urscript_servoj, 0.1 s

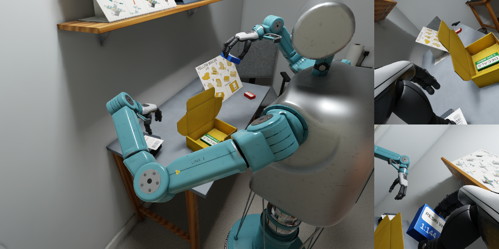R joints 68 50 -24 119 94 -69 1, 447 -143 432, 25 43 -86, 44 75 50, 50, tips 16 15 124, 21 79 125, 4 81 125. L joints 57 54 -32 90 98 -78 -42, 519 278 242, 7 -16 -98, -41 89 -18, 62, tips 15 -8 125, 21 -86 125, 4 -85 125. Torso joints 337. Base. Camera -75 623 734, 60 -53 -60, -69 -72 -5
servoj([1.1832, 0.8812, -0.4147, 2.0851, 1.6474, -1.2058, 0.0121]) # right
rq_move(123) # right
set_thumb([0.016, 0.015, 0.124]) # right
set_index([0.021, 0.079, 0.125]) # right
set_middle([0.004, 0.081, 0.125]) # right
servoj([0.9985, 0.9344, -0.5586, 1.5718, 1.7156, -1.3634, -0.7258]) # left
rq_move(89) # left
set_thumb([0.015, -0.008, 0.125]) # left
set_index([0.021, -0.086, 0.125]) # left
set_middle([0.004, -0.085, 0.125]) # left
set_torso([0.337])
set_base([0.000, 0.000, 0.0000])

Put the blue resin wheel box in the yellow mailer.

servoj([1.1712, 0.8652, -0.4814, 2.1561, 1.5103, -1.1806, 0.1405]) # right
rq_move(162) # right
set_thumb([0.016, 0.037, 0.120]) # right
set_index([0.021, 0.066, 0.124]) # right
set_middle([0.004, 0.071, 0.123]) # right
servoj([0.9977, 0.9347, -0.5577, 1.5688, 1.7171, -1.3636, -0.7292]) # left
rq_move(90) # left
set_index([0.021, -0.085, 0.125]) # left
set_base([0.000, 0.000, -0.0006])
